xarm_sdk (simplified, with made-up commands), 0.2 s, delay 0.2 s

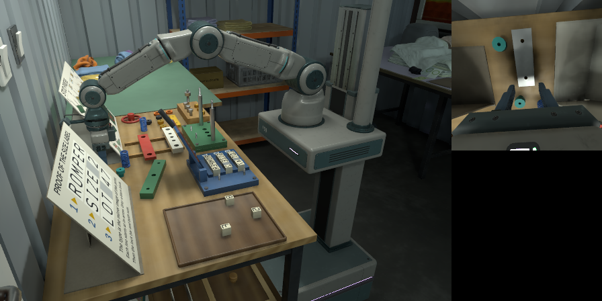R 750 -39 44, 3 0 -100, -3 -100 0, 50. Base. Camera 760 981 569, -34 -82 -46, -92 39 -1
arm.set_servo_cartesian([750.2, -38.9, 44.3, 179.8, -1.9, -1.9])
arm.set_gripper_position(383)
base.move(0.0, 0.0, 0.0)

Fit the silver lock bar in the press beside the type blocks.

arm.set_servo_cartesian([744.0, -38.9, 44.0, 179.7, 0.0, -1.8])
base.move(0.0, -0.1, 0.0)
